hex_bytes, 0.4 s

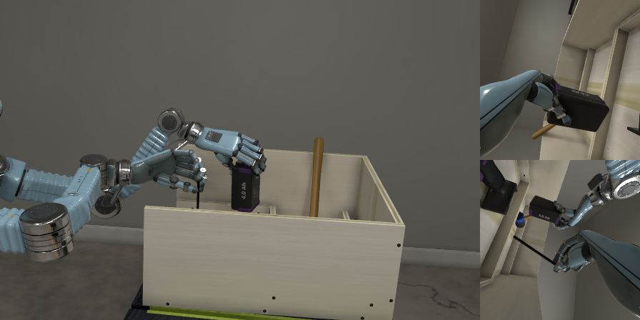R -80 502 1456, 77 32 -55, 63 -25 74, 2, tips 16 81 126, 24 99 127, 7 99 127, -11 95 122, -28 97 106. L 41 523 1671, 41 80 43, -85 17 50, 62, tips 17 -51 129, 25 -130 128, 6 -130 128, -12 -130 123, -28 -127 106. Camera 766, 2 28 96, 100 -6 0

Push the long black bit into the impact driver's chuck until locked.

6FE7006A37E096E8EEFFF800800800800800800800800800800800800800800800B886FA7019BA8D6AC090B800800800800800800800800800800800800800800800
